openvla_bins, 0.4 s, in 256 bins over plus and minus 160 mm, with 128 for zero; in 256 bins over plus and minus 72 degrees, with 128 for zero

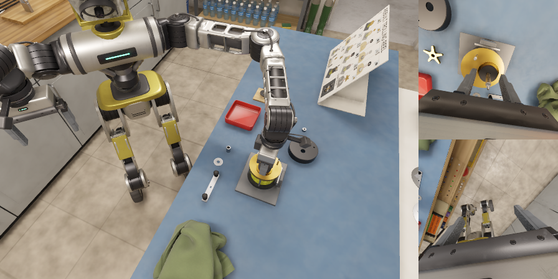R -398 -17 633, 2 61 79, -93 30 -21, 110. L 177 77 793, 2 61 79, -41 73 -55, 51. Base. Camera 793, -2 -61 -79

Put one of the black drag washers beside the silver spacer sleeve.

128 128 128 128 128 128 255 128 131 132 128 128 128 118 128 128 128
